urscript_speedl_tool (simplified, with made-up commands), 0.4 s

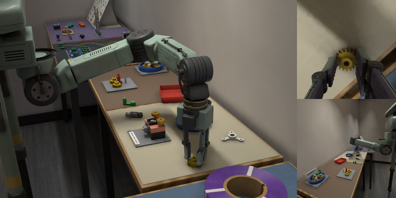R 106 559 910, 0 100 0, 86 0 -52, 30. Base. Camera 592, -2 39 92, 100 4 0

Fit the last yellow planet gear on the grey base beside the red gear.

speedl(in_tool([0.000, -0.001, 0.002, 0.00, 0.00, 0.00]), a=5)
rq_move(234)
set_base([0.000, 0.000, 0.000])
